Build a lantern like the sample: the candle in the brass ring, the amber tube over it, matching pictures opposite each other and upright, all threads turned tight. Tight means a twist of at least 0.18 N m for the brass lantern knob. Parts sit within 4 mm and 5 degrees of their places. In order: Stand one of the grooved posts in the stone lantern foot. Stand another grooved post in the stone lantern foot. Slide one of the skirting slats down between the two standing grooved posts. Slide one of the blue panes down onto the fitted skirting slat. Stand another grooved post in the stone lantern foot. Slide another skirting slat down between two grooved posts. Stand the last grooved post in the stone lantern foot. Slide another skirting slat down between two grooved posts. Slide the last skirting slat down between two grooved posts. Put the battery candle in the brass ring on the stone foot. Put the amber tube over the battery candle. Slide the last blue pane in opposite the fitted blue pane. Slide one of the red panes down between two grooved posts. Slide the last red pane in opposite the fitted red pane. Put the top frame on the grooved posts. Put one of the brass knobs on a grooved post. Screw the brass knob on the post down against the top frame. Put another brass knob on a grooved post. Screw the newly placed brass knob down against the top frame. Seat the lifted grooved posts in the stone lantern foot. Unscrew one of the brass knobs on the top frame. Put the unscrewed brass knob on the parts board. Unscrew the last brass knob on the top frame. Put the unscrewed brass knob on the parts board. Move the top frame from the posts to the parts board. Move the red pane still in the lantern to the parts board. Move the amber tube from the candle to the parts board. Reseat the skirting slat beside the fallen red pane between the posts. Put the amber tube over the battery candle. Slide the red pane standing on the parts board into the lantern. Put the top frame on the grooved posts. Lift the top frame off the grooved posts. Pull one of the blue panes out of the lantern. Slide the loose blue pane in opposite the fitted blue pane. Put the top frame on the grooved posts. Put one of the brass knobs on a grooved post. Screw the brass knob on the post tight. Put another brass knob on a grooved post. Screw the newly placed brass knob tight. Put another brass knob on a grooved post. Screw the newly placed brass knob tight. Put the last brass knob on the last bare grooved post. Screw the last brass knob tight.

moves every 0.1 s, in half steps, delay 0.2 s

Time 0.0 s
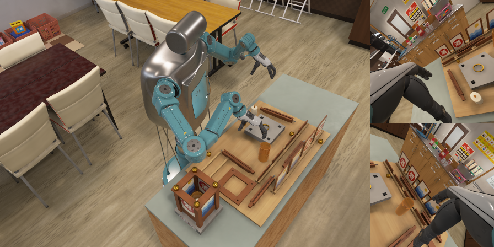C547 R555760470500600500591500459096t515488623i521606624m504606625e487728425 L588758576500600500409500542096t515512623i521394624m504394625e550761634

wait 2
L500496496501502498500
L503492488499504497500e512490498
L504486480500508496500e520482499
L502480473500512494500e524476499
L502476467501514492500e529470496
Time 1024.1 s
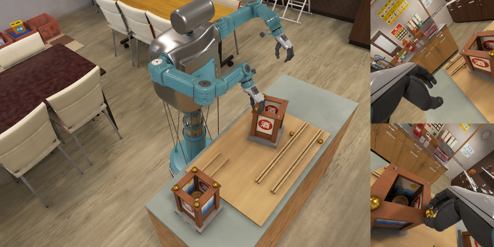C547 R569763513500600501547501412017t514531623i524565625m506562624e502703483 L616738584500600499428500569035t515478624i524428625m506429625e589705673

R499502502499612502500e551520578
R500502500499612502500e544494580
R500500500499606502500t504512497e535482576
R500500500500570500500
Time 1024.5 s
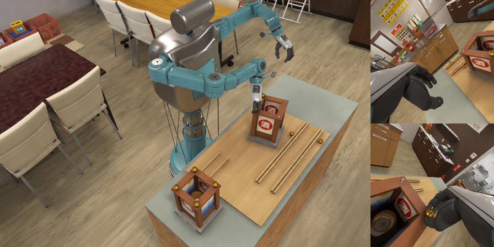C547 R568763513500600501468501405017t515531623i524565625m506562624e514707499 L616738584500600499428500569035t515478624i524428625m506429625e589705673

R500500500501528498500e510494519
Rt503510497i499494498m500497499
Rt502508498i499495499m500498500
Rt502506499i499496499
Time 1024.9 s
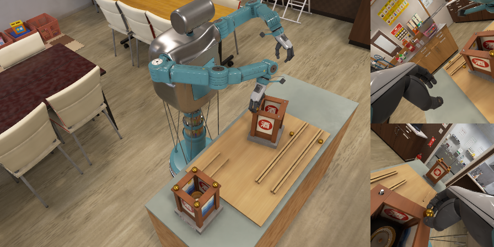C547 R569763513500600500431501427018t515531624i524565625m506562624e519705509 L616738584500600499428500569035t515478624i524428625m506429625e589705673

R501500498500498500500t501502500i500498500m500499500
R501500498499490502500t500499500i500500499m500500499
R501502498499454502500i500501500m500501500e488500471
R500502500500416500500t500499500i500502500m500502500e475498443
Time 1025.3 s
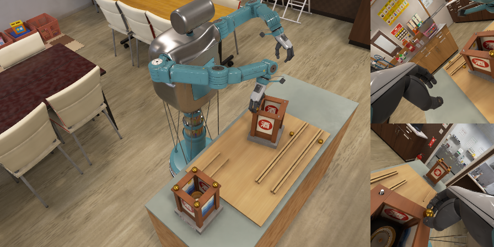C547 R569763513500600500432501427019t515530624i524565625m506563625e519704509 L616738584500600499428500569035t515478624i524428625m506429625e589705673

R498500499501394498500t500498500i500503500m500503500e463496425
R498498499500390500500t500495500i500505500m500505500e453502422
R500498500500390500500t500494500i500503500m500506500
R499500502500388500500
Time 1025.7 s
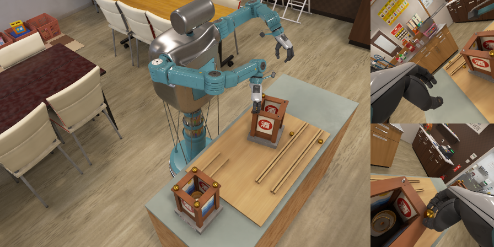C547 R568763513500600500488500401024t515528624i524568625m506565625e514704499 L616738584499600499428500569035t515478624i524428625m506429625e589705673

R497500501500388500500t500498500
R497500501502390501500e430486432
R498502499502390501500
R498502499500390500500t500502500i499499500m500499500e429496446
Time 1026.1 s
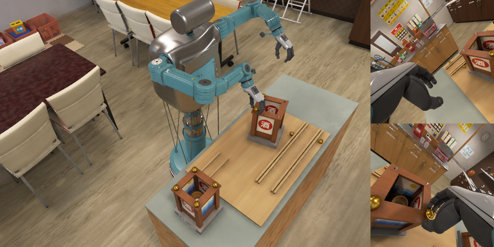C547 R568763513500600500565500424033t515523624i524570625m506571625e502702483 L616738584499600499428500569035t515478624i524428625m506429625e589705673

R499500497500398500500t500504500
R501498498502406501500t500502500e455486474
R501500498502414501500t500504500i500496500m500496500e473476487
R503500499500422500500t500504500
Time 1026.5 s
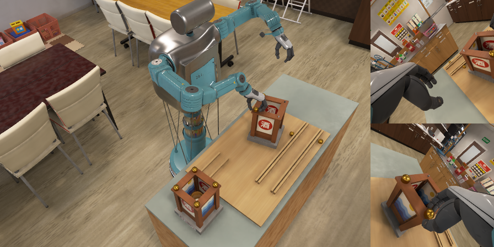C547 R568763513500600499600500491030t515525624i523569625m506570625e488700472 L616738584499600499428500569035t515478624i524428625m506429625e589705673

R503500497500426500500i500496500m500496500
R503500499500440500500t500503500i500497500m500496500
R501500498501468498500t500504499m500499500
R500500500500502500500t500509498i500496499m500497499e498494499
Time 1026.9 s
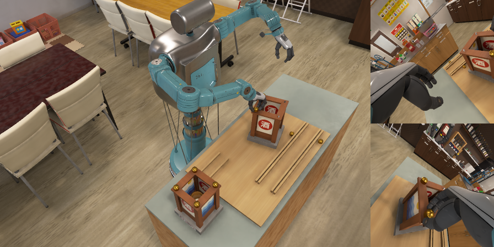C547 R568763513500600499589501546022t516529624i524565625m506566625e484699470 L616738584500600499428500569035t515478624i524428625m506429625e589705673

R500500500499540502500t501515495i499493498m500495498e500464504
R499500502499562502500m500494498e502472505
R499500504500574500500t502515496i499492498m500492498e504510501
R499500502501588498500t502514496m500492497e514540503
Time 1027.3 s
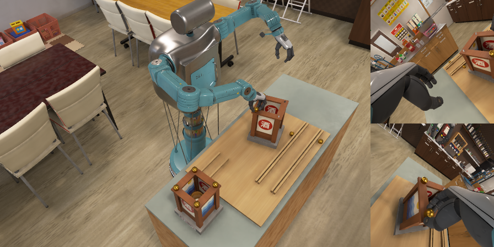C547 R568763512499600499593501536019t515531624i524565625m506565625e484699470 L616738584500600499428500569035t515478624i524428625m506429625e589705673

R502500501501602498500
R502500501500610500500
R502500501500612500500t502514496m499494498e572500552
R502500501500612500500t503513496i498493498
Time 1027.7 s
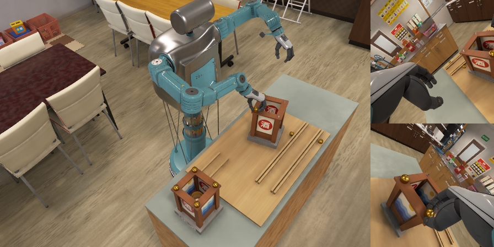C547 R568763513499600500596501471018t515531624i524564625m507564625e488703472 L616738584500600499428500569035t515478624i524428625m506429625e589705673

R502500501500614500500t503512496i498494498e577500571
R500500500499614502500t503512497m500495498
R500500500499612502500e564516577
R500500500499612502500
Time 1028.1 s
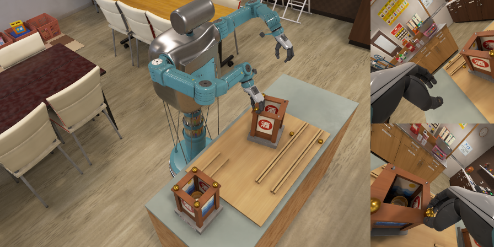C547 R568763513500600501543501410018t515531624i523564625m506564625e503703484 L616738584500600499428500569035t515478624i524428625m506429625e589705673

R500500500499612502500t502514496m500495498e549514577
R499500502499610502500t502513496e544492580
R500500500498600499500t501509498i500496499m500497499e534480571
R501500498498560499500t500502500i500499500m500499500
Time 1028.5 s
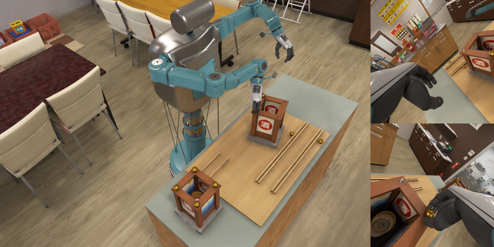C547 R568763513499600501463501407018t516531624i523564625m506564624e515707500 L616738584500600499428500569035t515478624i524428625m506429625e589705673

R501500498500508500500t500499500i500501500m500501500
R500500500500450500500t500499500m500501500
R498500499500408500500t500498500i500502500m500502500e471492437
R498500499500390500500t500498500i500502500m500503500e458500421
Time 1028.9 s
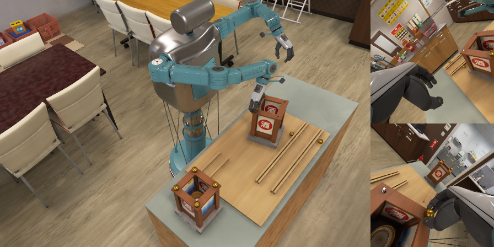C547 R569763513499600500438500421021t515529624i524565625m506565625e519705509 L616738584500600499428500569035t515478624i524428625m506429625e589705673

R500500500501388498500t500494500i500505500m500504500e453504422
R500498500501390498500i500504500m500504500
R498500499500390500500
R498500499500388500500
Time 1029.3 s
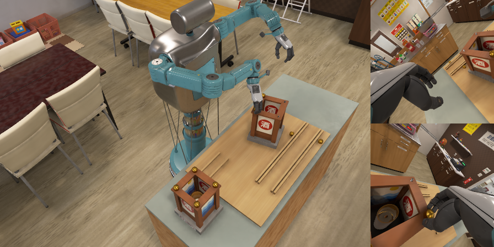C547 R569763513500600500513500401028t515525624i524569625m506568625e511704494 L616738584499600499428500569035t515478624i524428625m506429625e589705673

R498500499500388500500e426486430
R498500499500390500500m500501500
R500500500501392503500t500501500
R500500500502400501500t500506499i500498500m500498500e442492462
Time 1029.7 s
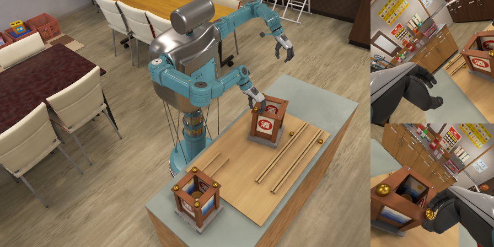C547 R568763513500600499581500442033t515523624i524570625m506570625e497701479 L616738584499600499428500569035t515478624i524428625m506429625e589705673

R501500498502406501500t500502500e461482478
R501500498502414501500t500504500i500495500m500496500e475480488
R503498497500424500500t500503500i500495500m500496500
R503498497501430498500t500504500i500495500m500496500
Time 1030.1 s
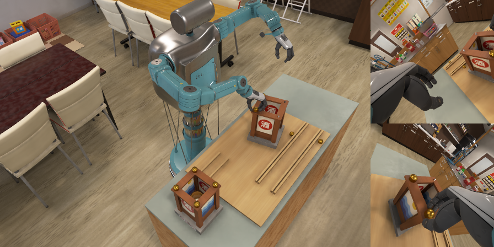C547 R568764513499600499599501511028t515526624i524569625m506569625e485699471 L616738584499600499428500569035t515478624i524428625m506429625e589705673

R503500499501446498500t500501500i500499500m501500500
Rt500506499i500498499m500498499
R500500500500510500500t501512497i499495498m500496498e503482503
R499500502499544502500t501510497e500462504
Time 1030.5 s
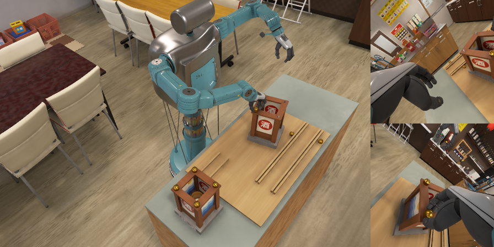C547 R568763513500600500585500552022t515529624i524565625m506566625e484701470 L616738584500600499428500569035t515478624i524428625m506429625e589705673

R497500501499564502500t501506498i499496499m500498499e501484503
R499502502500576500500t502508498i499495499m500497499e504526500
R500500500500592500500t502510497i499494498m500496499e520534508
R502500501501606498500t502513496i499493498m500495498
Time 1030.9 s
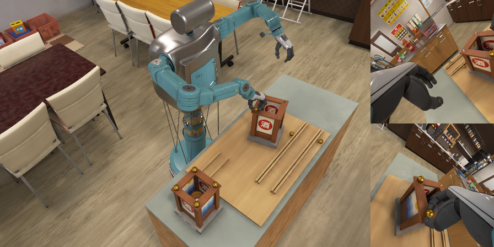C547 R568763513499600499598501521019t515531624i524565625m506564624e484698470 L616738584500600499428500569035t515478624i524428625m506429625e589705673

R502500501501610498500
R502500501500612500500t502514496i499492498m500494498e570502551
R502500501500614500500
R502500501499614502500e577500573
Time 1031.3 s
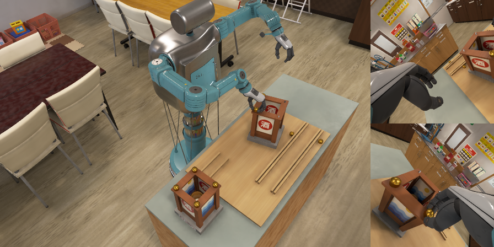C547 R568763513500600501586501448018t515532623i524564625m506564624e492703474 L616738584500600499428500569035t515478624i524428625m506429625e589705673

R499500502499612502500
R499500502499612502500
R500500500499612502500e555524578
R500500500499612502500e545508576
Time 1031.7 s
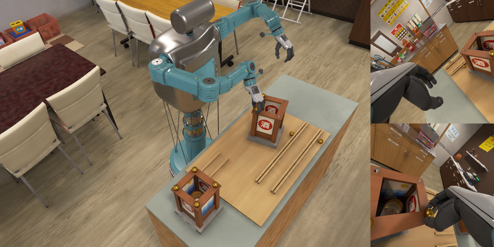C547 R568763513500600501520501402018t514531624i524564625m506564624e507704488 L616738584500600499428500569035t515478624i524428625m506429625e589705673

R500500500500610500500e541484576
R502500501498594499500e531476570
R502498501498552499500
Rt504514496i498492498
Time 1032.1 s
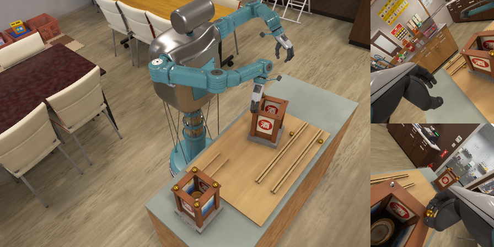C547 R568763513500600501443500418017t514531624i524564625m506564624e517706504 L616738584500600499428500569035t515478624i524428625m506429625e589705673

Rt504512496i498493498
R501500498501500498500t503509498i498494499m500497500
Rm500497499
R500500500500500500500
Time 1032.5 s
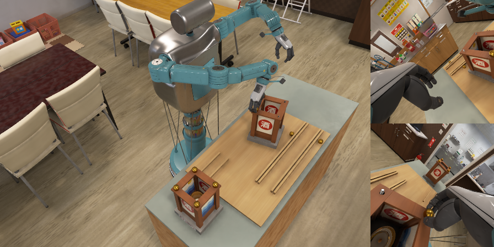C547 R569763513500600500432500427018t515531624i524564625m506563624e519704510 L616738584500600499428500569035t515478624i524428625m506429625e589705673

R500500500t501506499i499496499m500498500
R500500500500496500500t500501500i500499500m500499500
R500500500500478500500t500499500i500501500m500501500
R500502500500438500500i500502500m500502500e482496459
R498502499500406500500t500498500i500502500m500503500e470500434
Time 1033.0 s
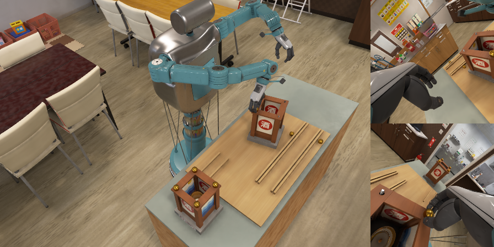C547 R569763513500600500433500426019t515530624i524564626m506564625e519704509 L616738584500600499428500569035t515478624i524428625m506429625e589705673

R498500499500392500500t500498500i500503500m500503500e459504424
R498498499500390500500t500495500i500504500m500504500
R500498500500388500500t500495500i500504500
R498500499500388500500m500503500
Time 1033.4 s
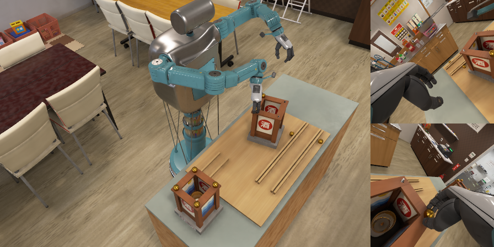C547 R568764513500600500486500401024t515528624i524567626m506567625e513704498 L616738584499600499428500569035t515478624i524428625m506429625e589705673

R497500501502390501500
R497502501502390501500
R498500499500390500500e423494438
R499500497500392500500
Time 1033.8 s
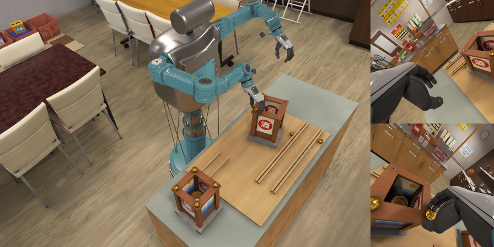C547 R568763513500600500563500422033t515523624i524571626m506571625e501701482 L616738584499600499428500569035t515478624i524428625m506429625e589705673

R501500498500398500500
R501502498502406501500t500502500i500498499m500499500e463494479
R501500498502414501500t500504499i500497499
R503498499502422501500t500501500i500498500
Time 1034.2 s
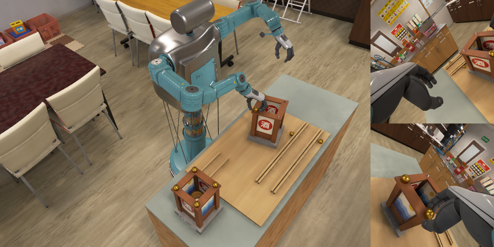C547 R568763513500600499599500490033t515523624i524571626m506571625e487701471 L616738584499600499428500569035t515478624i524428625m506429625e589705673

R503500499500426500500t500503500
R503500499500422500500t500507499i500497500m500497500e512560503
R503500499500416500500t500503500m500496500e523586513
R500502500501426498500t500503500i500495500m500496500e529576520
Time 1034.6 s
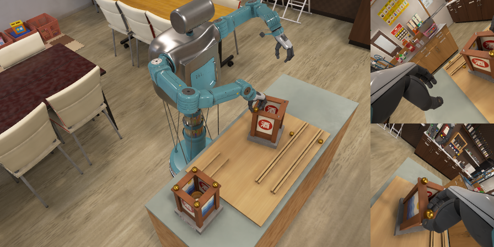C547 R568763513499600500591501541029t515525624i524568625m506570625e484702470 L616738584499600499428500569035t515478624i524428625m506429625e589705673

R500500500501462498500t500497500m500496500
R498502499500504500500t500503499i500499499m500499499
R500500500497548501500t501509498i499497499m500497499
R498500499497576501500t500506499i499499499m500499499
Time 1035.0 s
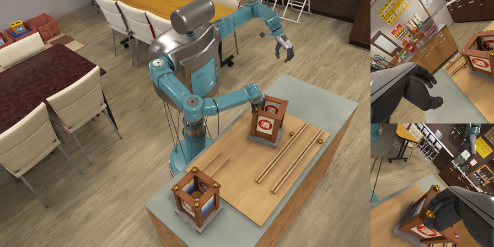C547 R568763513500600501557499582022t515529624i524565626m506566625e488716473 L616738584499600499428500569035t515478624i524428625m506429625e589705673

R497498501500586500500t500506499i499498499m500498499e471478482
R499500502501586498500t501506499i499496499m500497499
R502500501500588500500t501508498i499495499m500495499
R502500501500594500500t502510497i499494499m500495498
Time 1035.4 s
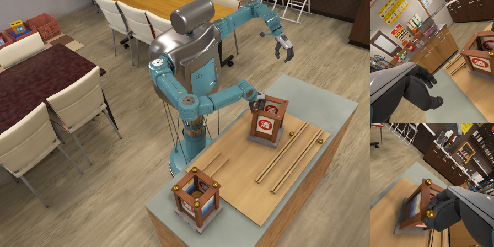C547 R568763513499600499588501548020t515531623i523565625m506566625e483711469 L616738584500600499428500569035t515478624i524428625m506429625e589705673

R502500501501602498500t502512496i499493498m500494498
R502500501501608498500
R502500501501610498500t502513496i499492498m500493498
R502500501500612500500
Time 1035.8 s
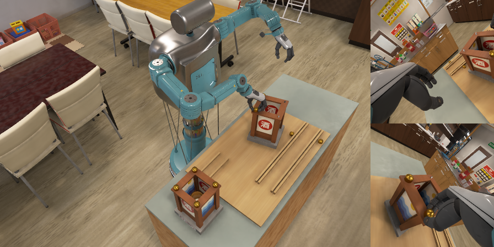C547 R568764513499600499598501482018t515532623i523564625m506565624e487710471 L616738584500600499428500569035t515478624i524428625m506429625e589705673

R500500500500612500500e574504568
R500500500500612500500e572476573
R500500500500612500500e568474578
R502500501500612500500e559492579
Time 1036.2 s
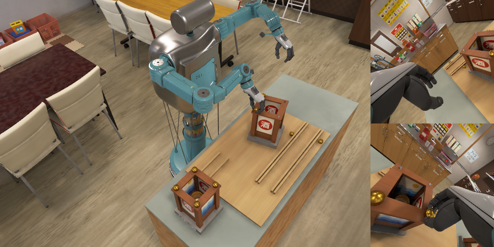C547 R568763513500600500554500416018t515532623i524563625m507564625e502712483 L616738584500600499428500569035t515478624i524428625m506429625e589705673

R500500500500612500500e551486578
R500500500500612500500e546468580
R501500498500604500500t502511497i499495498m500495498e535470574
R501498498500564500500t500504499i500498499m500498499
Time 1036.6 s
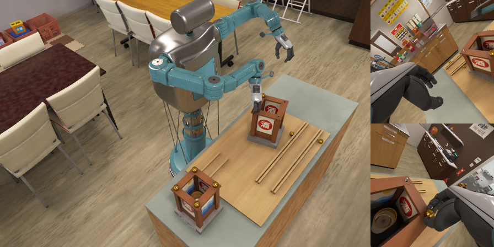C547 R568764513500600501475501403018t515531623i524563625m507564625e514708499 L616738584500600499428500569035t515478624i524428625m506429625e589705673

R500498500500512500500t500499500i500501500m500501500
R500500500500454500500t500499500i500501500m500501500
R498500499500412500500t500498500i500502500m500502500e472492440
R498500499500392500500t500498500i500502500m500502500e463502425
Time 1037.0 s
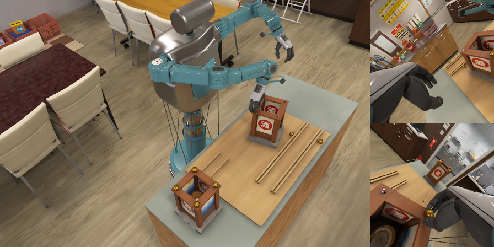C547 R569763513500600500434500425020t515531624i524564625m507565625e519705509 L616738584500600499428500569035t515478624i524428625m506429625e589705673

R498500499501388498500t500496500i500504500m500504500e452504419
R500500500501390498500m500503500
R500500500500390500500t500497500i500503500
R498500499499390502500t500498500
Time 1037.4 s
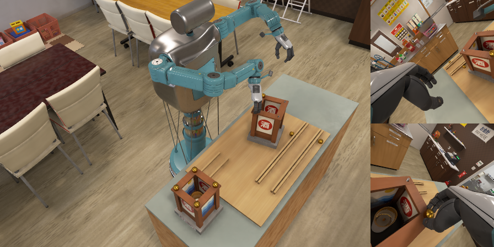C547 R568763513500600500501500400025t515528624i524567625m507568625e511704495 L616738584499600499428500569035t515478624i524428625m506429625e589705673

R498498499502388501500t500498500m500501500e428484431
R498500499502388501500i500501500
R498500499500390500500
R500500500500398500500e439500459
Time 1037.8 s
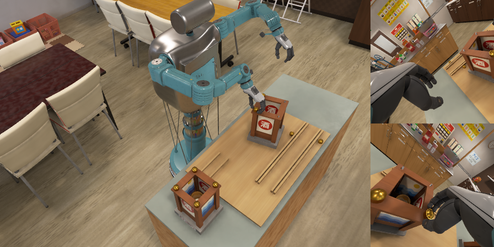C547 R568763513500600500573500432031t515524624i524570625m507570625e498701480 L616738584499600499428500569035t515478624i524428625m506429625e589705673

R500500500502404501500t500499501
R501500498502412501500t500501500e475486488
R501500496502420501500t501507499i499498500m500497500
R504498495500426500500t500502500i499500500m500499500
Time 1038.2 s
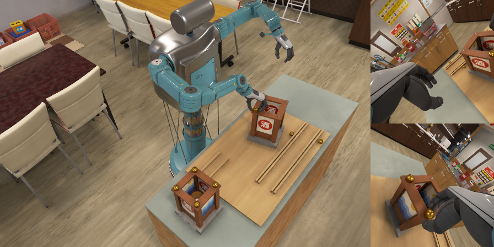C547 R568763513499600499600501502032t515523624i524570625m507571625e485700471 L616738584499600499428500569035t515478624i524428625m506429625e589705673

R503502497500424500500t500505499i499498500m500498500e507556498
R503500499501418498500t500499501i500499501m500498501e519586507
R499500502501420498500t500502501i501497501m500496501e529588520
R499498502501450498500t500502501i501496500m500495500
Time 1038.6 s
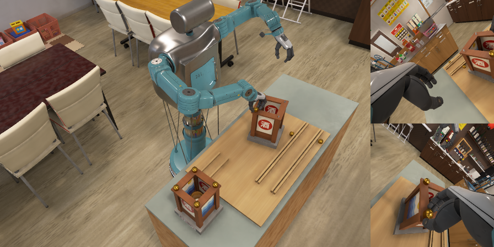C547 R568763512499600499583501556028t515527624i523570625m507569625e484704470 L616738584500600499428500569035t515478624i524428625m506429625e589705673

R499502502500488500500t500502499i500497499m500498499
R500500500497536501500t500509497i499494498m500495498
R498500499497572501500t501512497i499494499m499494498
R498500499500586500500t501509498i499495499m500495499e469476479
